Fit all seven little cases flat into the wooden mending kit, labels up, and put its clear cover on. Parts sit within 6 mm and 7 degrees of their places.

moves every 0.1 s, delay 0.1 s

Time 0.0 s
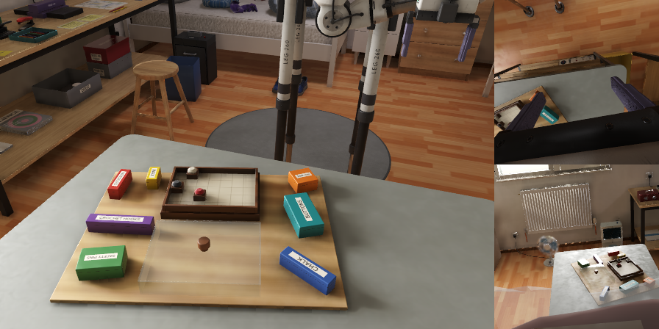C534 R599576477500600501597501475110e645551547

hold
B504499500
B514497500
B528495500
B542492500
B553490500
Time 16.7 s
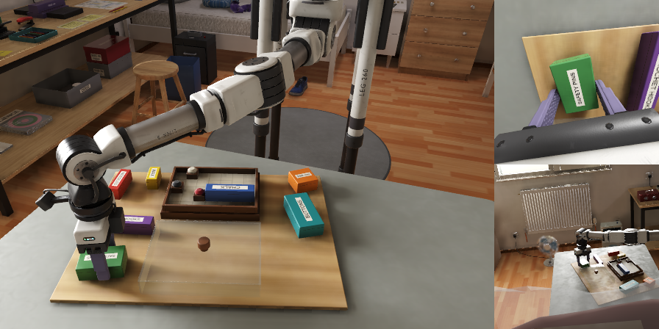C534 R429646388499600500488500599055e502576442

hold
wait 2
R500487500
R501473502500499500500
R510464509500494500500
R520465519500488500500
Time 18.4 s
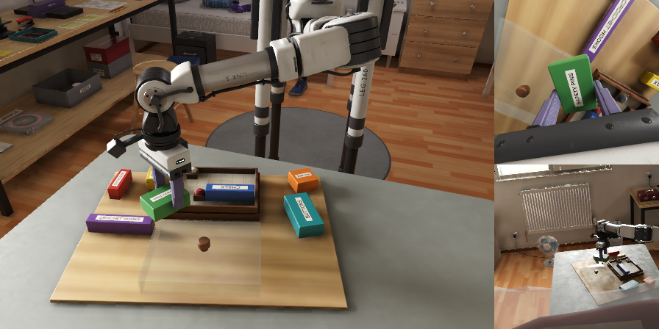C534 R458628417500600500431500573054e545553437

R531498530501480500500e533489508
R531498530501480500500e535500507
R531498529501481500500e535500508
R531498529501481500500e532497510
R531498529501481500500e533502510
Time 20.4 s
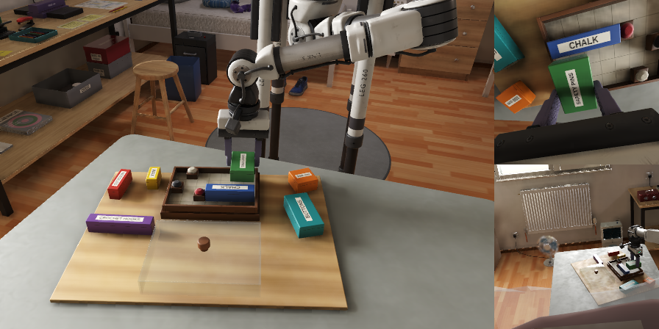C534 R494632453499600500400499503054e581549449

R500511499
R500512499
R500512499
R501511500
R501508500
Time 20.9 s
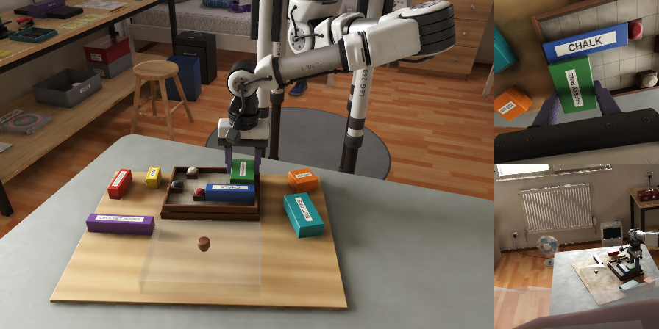C534 R494638453499600500400499503054e580552448

R501506500500500500514
R500504500500500500507
hold
hold
hold
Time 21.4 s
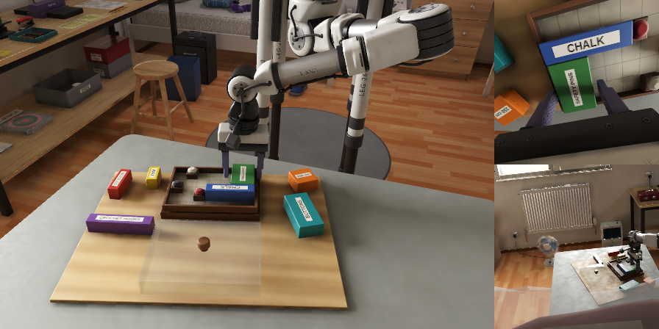C534 R494641453499600500400499503065e580553447

hold
hold
hold
R499489500
R497477500
R485469501
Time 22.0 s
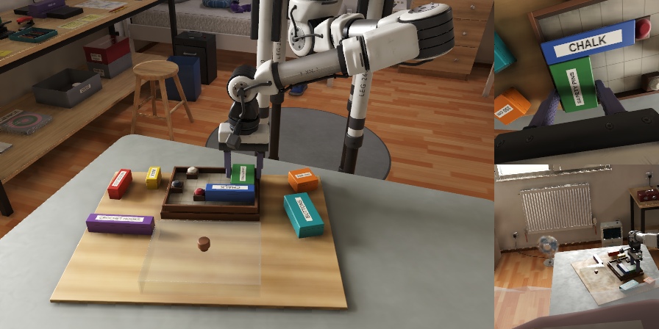C534 R494639453500600500400500503061e580552447

R471470501500499500482
R457480501
R449493502500499500500
R446503503500498500500
R446507502
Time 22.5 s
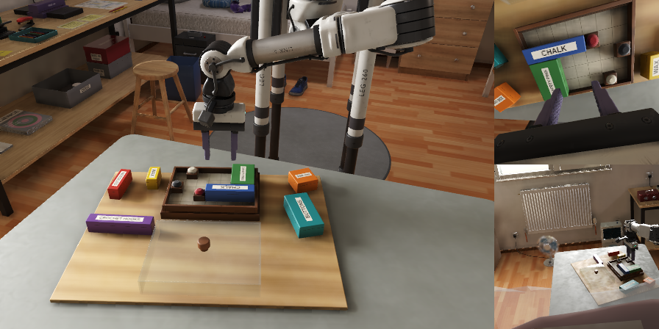C534 R478628453500600500400500502043e565547443

R446508502e445512488
R446509502500498501500
R448511502
R452514501
R464516501499499500500
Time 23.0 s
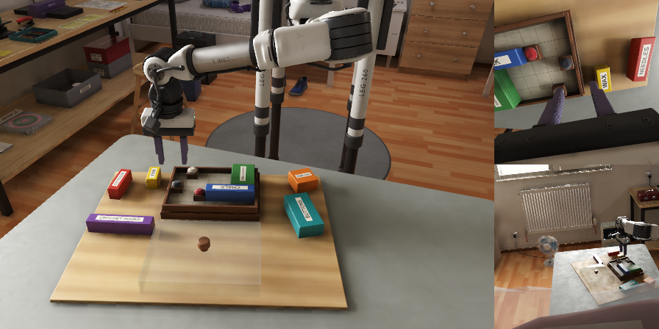C534 R450632454500600500400500498043e537552437

R477516500
R490510500
R497504500
hold
hold
